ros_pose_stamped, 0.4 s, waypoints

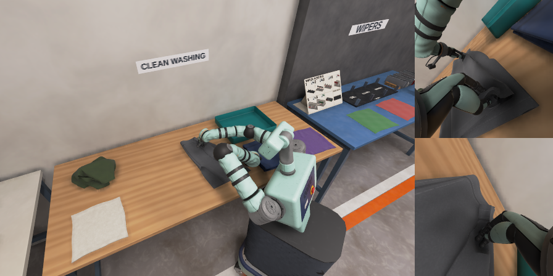R 732 -146 18, -8 -18 -98, 91 -41 0, 0, tips 11 53 99, 18 37 103, 4 32 101. L 401 -92 24, 0 0 -100, -98 22 0, 0, tips 14 -37 102, 17 -50 105, 1 -46 104. Base. Camera 33 744 1064, 45 -61 -65, -81 -58 -2
right_pose: {position: {x: 0.7319, y: -0.1460, z: 0.0184}, orientation: {x: 0.836, y: 0.539, z: -0.085, w: 0.054}}
right_gripper: {position: 0.0000}
right_thumb: {thumb_x: 0.0109, thumb_y: 0.0532, thumb_z: 0.0990}
right_index: {index_x: 0.0178, index_y: 0.0367, index_z: 0.1031}
right_middle: {middle_x: 0.0042, middle_y: 0.0320, middle_z: 0.1011}
left_pose: {position: {x: 0.4005, y: -0.0922, z: 0.0241}, orientation: {x: -0.625, y: 0.781, z: -0.001, w: 0.001}}
left_gripper: {position: 0.0000}
left_thumb: {thumb_x: 0.0140, thumb_y: -0.0374, thumb_z: 0.1017}
left_index: {index_x: 0.0169, index_y: -0.0502, index_z: 0.1053}
left_middle: {middle_x: 0.0006, middle_y: -0.0458, middle_z: 0.1036}
base: {forward: 0.0000, left: 0.0000, turn_left: 0.000}

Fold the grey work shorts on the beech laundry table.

right_pose: {position: {x: 0.7313, y: -0.1456, z: 0.0230}, orientation: {x: 0.836, y: 0.539, z: -0.085, w: 0.054}}
right_gripper: {position: 0.0026}
right_thumb: {thumb_x: 0.0126, thumb_y: 0.0304, thumb_z: 0.1045}
right_index: {index_x: 0.0182, index_y: 0.0480, index_z: 0.1053}
right_middle: {middle_x: 0.0030, middle_y: 0.0485, middle_z: 0.1053}
left_pose: {position: {x: 0.4005, y: -0.0922, z: 0.0239}, orientation: {x: -0.625, y: 0.780, z: -0.001, w: 0.000}}
left_thumb: {thumb_x: 0.0183, thumb_y: -0.0683, thumb_z: 0.0807}
left_index: {index_x: 0.0165, index_y: -0.0231, index_z: 0.0911}
left_middle: {middle_x: 0.0036, middle_y: -0.0359, middle_z: 0.0982}
base: {forward: 0.0000, left: -0.0001, turn_left: 0.000}
